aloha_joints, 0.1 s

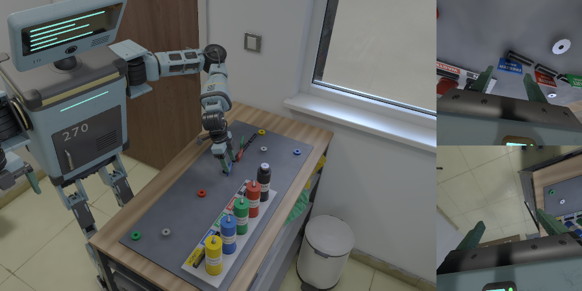R joints 125 68 -80 117 -72 108 -137, 375 -333 358, 9 1 -100, -17 99 0, 110. L joints 102 72 -110 120 58 -68 84, 422 391 61, 28 15 -95, -46 89 0, 65. Torso joints 489. Base. Camera 1141 -373 1025, -55 54 -64, 70 72 0
[1.779, 1.264, -1.926, 2.095, 1.007, -1.189, 1.470, 0.59, 2.187, 1.179, -1.394, 2.047, -1.263, 1.888, -2.383, 1.00, 0.489, 0.000, 0.000, 0.000]

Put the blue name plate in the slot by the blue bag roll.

[1.740, 1.249, -1.935, 2.074, 0.969, -1.155, 1.492, 0.59, 2.188, 1.180, -1.394, 2.048, -1.263, 1.888, -2.383, 1.00, 0.489, 0.000, 0.000, 0.000]
